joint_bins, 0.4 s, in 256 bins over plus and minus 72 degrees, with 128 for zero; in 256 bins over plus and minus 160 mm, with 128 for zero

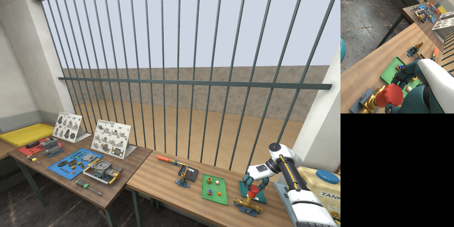R joints 44 43 60 71 -109 -85, 476 -475 165, 0 0 -100, 22 97 0, 34, tips 16 21 124, 24 71 125, 7 70 125, -10 42 56, -22 42 51. Torso joints 412. Base. Camera 89 -13 735, 93 -7 -35, -7 -100 0

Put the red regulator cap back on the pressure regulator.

129 127 126 125 128 127 52 128 128 128 128 128 128 128 128 128 128 128 128 128 128 128 128 128 128 128
